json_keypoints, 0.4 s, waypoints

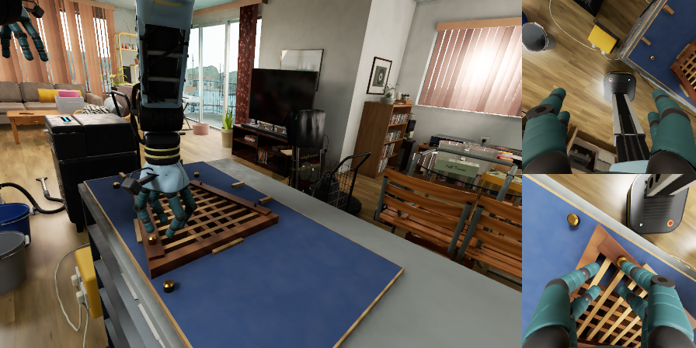R 218 -395 83, 0 0 -100, 4 100 0, 28, tips 19 -20 131, 19 24 133, -19 20 131, -19 -20 131. L 385 144 378, 0 0 -100, 0 -100 0, 112, tips 19 66 131, 19 -66 131, -19 -66 131, -19 66 131. Base. Camera -172 -666 372, 91 21 -35, 25 -97 8
{"right": {"points": [217.6, -394.5, 203.4, 216.6, -418.9, 83.5, 218.5, -370.8, 83.3], "thumb": [18.6, -20.0, 131.1], "index": [18.6, 24.3, 133.1], "middle": [-18.6, 20.2, 131.2], "ring": [-18.6, -20.3, 130.9]}, "left": {"points": [385.3, 143.4, 498.0, 385.2, 77.8, 377.9, 385.2, 209.5, 378.1], "thumb": [18.6, 66.1, 131.0], "index": [18.6, -66.1, 131.1], "middle": [-18.6, -66.1, 131.1], "ring": [-18.6, 66.1, 131.0]}, "base": [0.0, 0.0, 0.000]}

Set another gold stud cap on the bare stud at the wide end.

{"right": {"points": [149.8, -460.7, 198.1, 137.4, -480.6, 78.2, 160.8, -442.0, 77.9], "thumb": [18.6, -19.8, 131.1], "index": [18.6, 21.0, 131.5], "middle": [-18.6, 19.6, 131.1], "ring": [-18.6, -20.2, 130.9]}, "left": {"points": [385.2, 143.4, 497.9, 385.1, 77.7, 377.8, 385.1, 209.4, 377.9]}}
